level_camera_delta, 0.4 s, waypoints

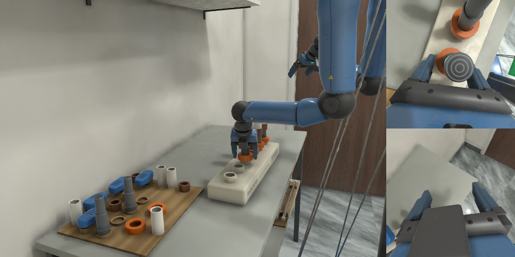R 536 172 1595, -23 71 67, 94 0 33, 94. L 189 437 1158, 12 89 44, 96 0 -27, 70. Base. Camera 542, -1 27 96, 100 5 0

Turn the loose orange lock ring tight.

R500500500 L505500500500429500500 B500500500
